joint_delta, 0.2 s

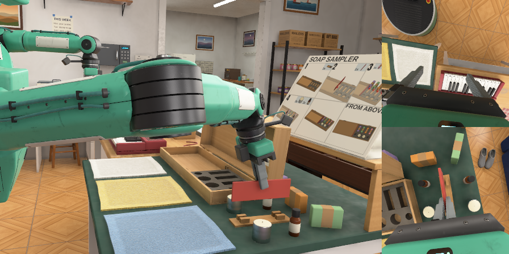R joints 106 40 -106 89 -92 73 -127, 709 -240 102, 30 -2 -95, -5 -100 0, 5. L joints 29 121 -14 125 123 -89 23, 339 468 239, 0 0 -100, 0 100 0, 110. Torso joints 456. Base. Camera 255 -932 379, 34 92 -17, 94 -34 5

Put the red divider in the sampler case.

R508499505498507510497498 B500500500
